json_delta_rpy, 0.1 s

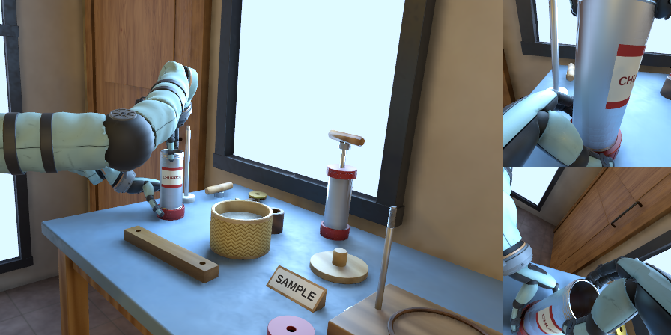R 626 -118 158, 1 -1 -100, 57 82 -1, 49, tips 12 9 104, 18 70 105, 3 70 105. L 625 -115 19, 26 -72 -64, -94 -34 0, 61, tips 12 -4 105, 17 -77 105, 3 -78 105. Base. Camera 57 -967 387, 68 69 -24, 72 -69 7

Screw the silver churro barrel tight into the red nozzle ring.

{"right": {"position": {"x": 0.0, "y": 0.0, "z": 0.4}, "rotation": {"roll": 0.1, "pitch": 0.1, "yaw": -10.9}, "grip": 0.42}, "left": {"grip": 0.57}}
